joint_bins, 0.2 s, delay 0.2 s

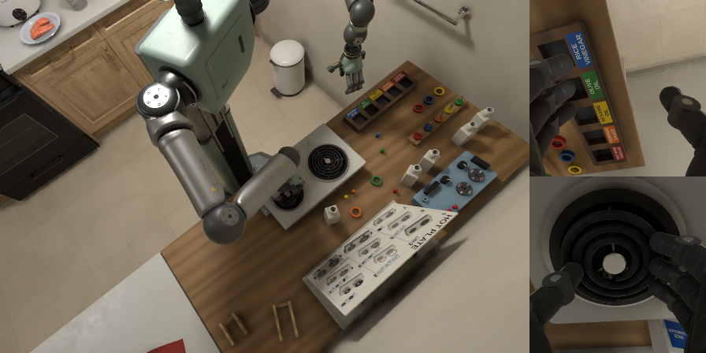R joints 81 37 -114 121 -68 -21 105, 366 -156 99, 1 0 -100, 39 92 1, 57, tips 0 -39 145, 23 35 146, 0 35 146, -23 35 146. L joints 96 70 -112 124 -75 -8 101, 391 344 185, 0 0 -100, -75 66 0, 73, tips 0 46 145, 23 -45 147, 0 -45 147, -23 -45 147. Torso joints 916. Base. Camera 615 -493 1204, -29 29 -91, 87 47 -13

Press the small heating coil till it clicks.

129 128 127 128 129 129 128 109 128 130 128 128 131 129 128 130 128 128 130 128 128 128 128 128 128 128 128 150 128 128 128 128 128 128 128 128 128 128 128 128 128 128 128 128
